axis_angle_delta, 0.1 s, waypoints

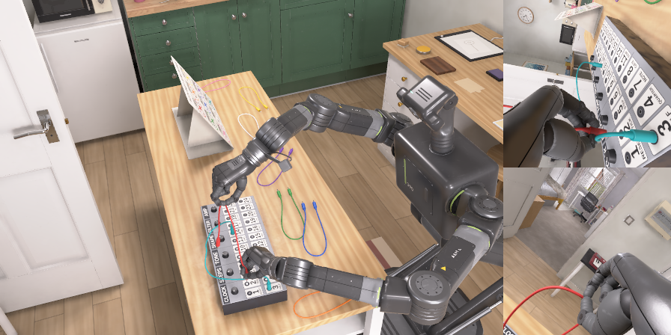R 724 21 351, 33 6 -94, 93 17 34, 0, tips 17 40 107, 19 51 108, 7 45 63, -11 43 56, -22 42 51. L 692 60 109, 59 -25 -76, 8 96 -25, 0, tips 14 -39 124, 26 -57 127, 6 -49 124, -10 -43 56, -22 -42 51. Base. Camera 887 928 1213, -20 -75 -63, -95 31 -6

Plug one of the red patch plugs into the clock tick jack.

right position: 0.0 0.0 0.1; gripper: 0.0; thumb: 0.3 2.2 -1.6; index: 0.5 -2.0 -1.6; middle: 0.0 0.0 0.0; ring: 0.0 0.0 0.0; little: 0.0 0.0 0.0
left position: 0.1 0.0 0.1; thumb: 0.3 -1.4 -0.5; index: -0.4 1.2 -0.4; middle: 0.0 0.3 -0.2; ring: -0.1 0.1 0.0; little: 0.0 0.0 0.0
base: 0.0 0.0 0.0
